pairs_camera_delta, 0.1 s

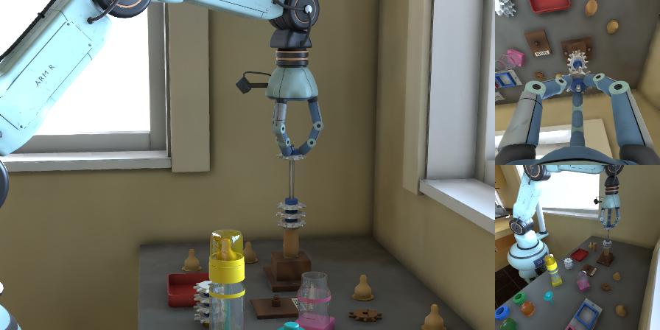R 82 -34 1434, 0 98 18, 51 -16 84, 23, tips 0 -18 147, 17 10 147, -18 10 147. Camera 1261, 0 -98 -18

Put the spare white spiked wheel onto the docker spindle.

position x=+0 y=+17 z=+3 grip=-15 thumb thumb_x=+0 thumb_y=+10 thumb_z=-4 index index_x=-12 index_y=-7 index_z=-6 middle middle_x=+13 middle_y=-7 middle_z=-7
